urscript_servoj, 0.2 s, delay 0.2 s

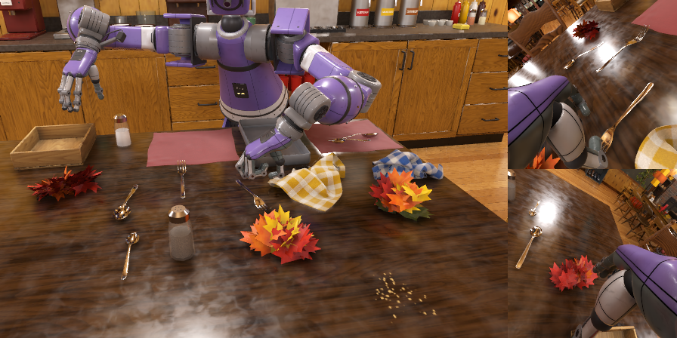R joints 131 79 -79 123 74 -77 46, 497 -297 950, 0 0 -100, 100 0 0, 96, tips 15 -12 123, 21 106 124, 4 106 125, -13 107 122. L joints 97 50 -56 83 97 -73 -46, 579 214 814, 0 0 -100, -34 94 0, 21, tips 17 -22 106, 17 -72 107, 6 -44 74, -10 -40 66. Torso joints 292. Base. Camera 1397 418 1258, -87 -24 -44, -26 97 0
servoj([2.2893, 1.3723, -1.3853, 2.1505, 1.2914, -1.3440, 0.7997]) # right
rq_move(0) # right
set_thumb([0.015, -0.012, 0.123]) # right
set_index([0.021, 0.106, 0.124]) # right
set_middle([0.004, 0.106, 0.125]) # right
set_ring([-0.013, 0.107, 0.122]) # right
servoj([1.6944, 0.8804, -0.9745, 1.4540, 1.6920, -1.2695, -0.8015]) # left
rq_move(199) # left
set_thumb([0.017, -0.022, 0.106]) # left
set_index([0.017, -0.072, 0.107]) # left
set_middle([0.006, -0.044, 0.074]) # left
set_ring([-0.010, -0.040, 0.066]) # left
set_torso([0.292])
set_base([0.000, 0.000, 0.0000])

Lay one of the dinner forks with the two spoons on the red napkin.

servoj([1.6870, 0.8893, -0.9728, 1.4734, 1.6911, -1.2643, -0.7925]) # left
set_thumb([0.017, -0.021, 0.106]) # left
set_base([0.000, 0.000, 0.0001])
